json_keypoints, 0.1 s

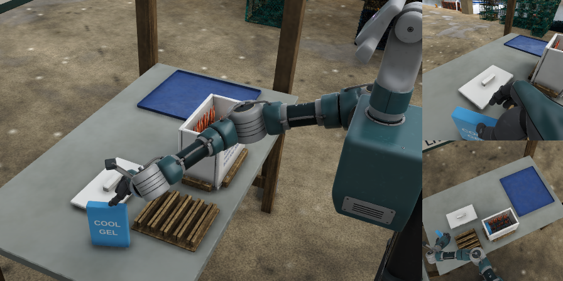R 661 118 189, 51 19 -84, 34 -94 -1, 46, tips 25 25 125, 21 79 125, 4 92 126, -13 91 122, -28 99 105. Base. Camera 77 880 1063, 31 -75 -58, -91 -41 4
{"arm": {"points": [600.5, 94.8, 290.1, 650.0, 148.6, 189.4, 672.3, 86.6, 188.8], "thumb": [24.9, 24.6, 124.7], "index": [20.9, 79.2, 125.4], "middle": [4.0, 91.9, 125.5], "ring": [-12.5, 91.0, 121.9], "little": [-28.2, 98.9, 105.3]}, "base": [0.0, 0.0, 0.000]}

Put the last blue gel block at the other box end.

{"arm": {"points": [606.5, 99.5, 271.5, 656.0, 153.5, 170.8, 678.5, 91.3, 170.2], "thumb": [24.6, 24.3, 125.1], "index": [21.0, 79.3, 125.4], "middle": [4.0, 92.5, 125.5], "ring": [-12.5, 91.2, 121.9], "little": [-28.2, 99.1, 105.3]}}
